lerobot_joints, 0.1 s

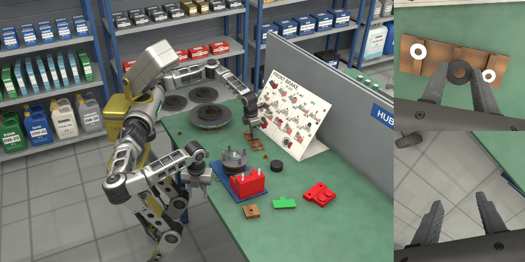R joints 122 86 -110 123 -82 98 -50, 328 -360 132, 0 0 -100, 100 -5 0, 46. L joints 97 31 -105 83 90 -76 71, 536 163 48, 13 4 -99, 33 -94 1, 32. Torso joints 376. Base. Camera 508 -1359 1149, -14 80 -58, 99 13 -5
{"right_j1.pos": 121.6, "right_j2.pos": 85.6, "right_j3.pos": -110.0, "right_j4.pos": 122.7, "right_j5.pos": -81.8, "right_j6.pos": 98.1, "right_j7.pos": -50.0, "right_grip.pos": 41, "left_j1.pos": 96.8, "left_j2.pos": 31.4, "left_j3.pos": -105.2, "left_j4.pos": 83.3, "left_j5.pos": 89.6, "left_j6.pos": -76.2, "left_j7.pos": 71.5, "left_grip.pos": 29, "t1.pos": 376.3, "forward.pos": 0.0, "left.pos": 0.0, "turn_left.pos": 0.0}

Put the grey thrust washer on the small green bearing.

{"right_j1.pos": 121.6, "right_j2.pos": 85.7, "right_j3.pos": -110.0, "right_j4.pos": 122.7, "right_j5.pos": -81.8, "right_j6.pos": 98.1, "right_j7.pos": -50.1, "right_grip.pos": 41, "left_j1.pos": 100.4, "left_j2.pos": 26.6, "left_j3.pos": -104.5, "left_j4.pos": 85.2, "left_j5.pos": 92.5, "left_j6.pos": -79.0, "left_j7.pos": 73.8, "left_grip.pos": 0, "t1.pos": 376.2, "forward.pos": -0.1, "left.pos": 0.0, "turn_left.pos": 0.0}
